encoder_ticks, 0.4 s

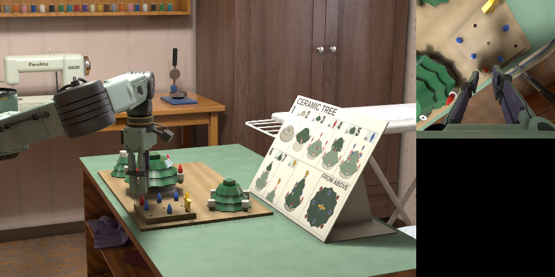R joints 72 106 -79 131 -71 87 105, 576 -23 81, 0 0 -100, -71 -70 -1, 28. Torso joints 587. Base. Camera 61 -1482 535, 42 88 -22, 90 -43 0
2870,3255,1147,3535,1240,3041,3241,28,587,0,0,2048

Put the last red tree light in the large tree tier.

2868,3250,1131,3541,1227,3031,3250,24,586,0,0,2048
